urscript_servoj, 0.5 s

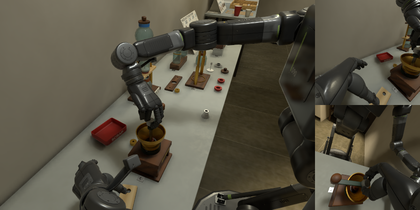R joints 81 1 -87 49 117 -93 -101, 458 50 213, 0 1 -100, -86 51 0, 20, tips 16 29 124, 24 64 125, 6 65 125, -10 42 56, -22 41 51. L joints 25 39 -13 83 84 -62 -13, 519 254 162, -5 -56 -83, -92 34 -17, 96, tips 15 12 123, 21 -106 124, 4 -106 125, -13 -107 122, -28 -104 102. Torso joints 328. Base. Camera 310 548 650, 20 -79 -58, -96 -26 2
servoj([1.4191, 0.0114, -1.5195, 0.8544, 2.0496, -1.6167, -1.7697]) # right
rq_move(202) # right
set_thumb([0.016, 0.029, 0.124]) # right
set_index([0.024, 0.064, 0.125]) # right
set_middle([0.006, 0.065, 0.125]) # right
set_ring([-0.010, 0.042, 0.056]) # right
set_little([-0.022, 0.041, 0.051]) # right
servoj([0.4288, 0.6739, -0.2199, 1.4533, 1.4619, -1.0849, -0.2344]) # left
rq_move(0) # left
set_thumb([0.015, 0.012, 0.123]) # left
set_index([0.021, -0.106, 0.124]) # left
set_middle([0.004, -0.106, 0.125]) # left
set_ring([-0.013, -0.107, 0.122]) # left
set_little([-0.028, -0.104, 0.102]) # left
set_torso([0.328])
set_base([0.000, 0.000, 0.0000])

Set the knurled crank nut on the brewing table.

servoj([1.4244, 0.0029, -1.5183, 0.8461, 2.0465, -1.6274, -1.7625]) # right
rq_move(241) # right
set_thumb([0.017, 0.045, 0.119]) # right
set_index([0.023, 0.055, 0.122]) # right
set_middle([0.006, 0.056, 0.122]) # right
set_little([-0.021, 0.041, 0.052]) # right
set_base([0.000, 0.000, 0.0004])
